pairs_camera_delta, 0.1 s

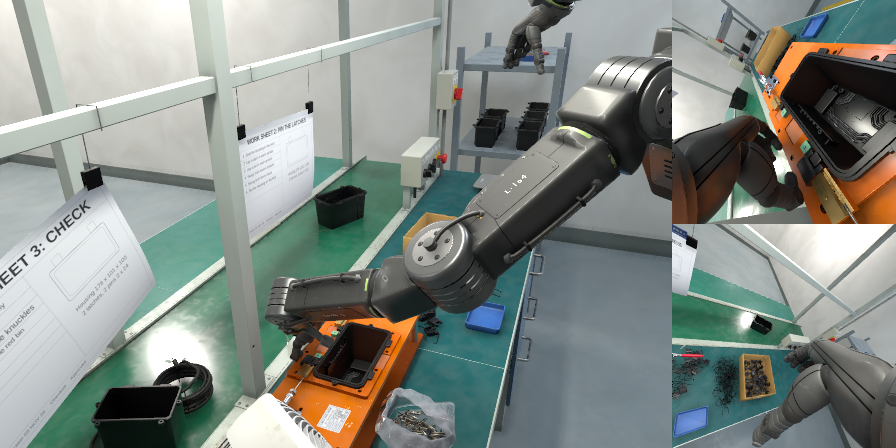R 375 -315 1042, 4 91 41, -36 -37 86, 81, tips 13 -10 103, 18 89 104, 3 90 105, -11 90 102, -24 88 86. L -62 242 1006, -21 84 50, -41 39 -83, 20, tips 14 -17 91, 14 -62 91, 5 -37 62, -8 -34 55, -18 -33 50. Camera 1502, -3 -91 -41

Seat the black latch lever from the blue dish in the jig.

R: position x=+0 y=+0 z=+0 rotation rx=+0.0 ry=+0.0 rz=+0.1 | L: position x=+4 y=-27 z=-16 grip=+1 thumb thumb_x=+0 thumb_y=+0 thumb_z=+0 index index_x=+0 index_y=+0 index_z=+0 middle middle_x=+0 middle_y=+0 middle_z=+0 little little_x=+0 little_y=+0 little_z=+0
